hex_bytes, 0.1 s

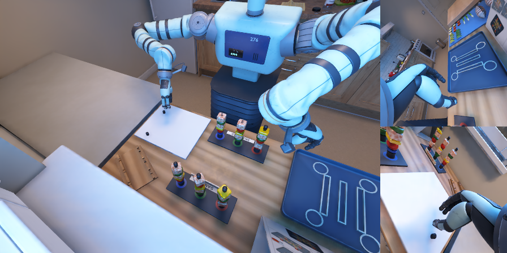R -138 540 589, 1 100 3, -20 3 -98, 24, tips 13 21 104, 17 58 105, 4 57 105. L 265 434 262, 0 100 4, -100 0 -4, 27, tips 13 -12 105, 13 -67 105, 5 -37 62. Base. Camera 634, -6 77 64, 100 8 0

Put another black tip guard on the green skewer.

7677CD8997E88017FEB518008008008008008008008008007FB8037FE800800800A89800800800800800800800800800800800800
